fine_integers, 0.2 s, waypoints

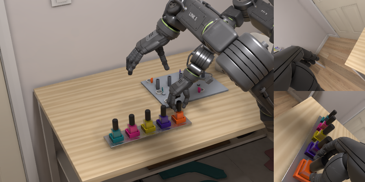R 448 -134 69, -2 -1 -100, 78 62 -2, 22, tips 11 22 104, 21 58 106, 5 55 105, -8 35 48, -18 35 43. L 433 216 413, 0 0 -100, -93 -38 0, 81, tips 13 10 103, 18 -89 104, 3 -90 105, -11 -90 102, -24 -88 86. Base. Camera 35 1256 993, 33 -80 -51, -93 -36 -4
44807,-13448,6914,-13640,-28185,307,2203,1141,2186,10389,2065,5763,10566,456,5535,10454,-841,3467,4761,-1802,3478,4269,43265,21580,41267,-26084,17491,27,8060,1266,1034,10330,1773,-8905,10425,333,-8955,10524,-1054,-9010,10210,-2366,-8789,8573,0,0,0

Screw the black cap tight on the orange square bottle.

45084,-13421,7051,-7398,-30494,24,2252,1147,2175,10388,2061,5850,10559,458,5641,10448,-866,3438,4783,-1802,3478,4368,43302,21607,41221,-26085,17492,37,8060,1266,1034,10330,1773,-8905,10425,333,-8955,10524,-1054,-9010,10210,-2366,-8789,8573,8,2,-1
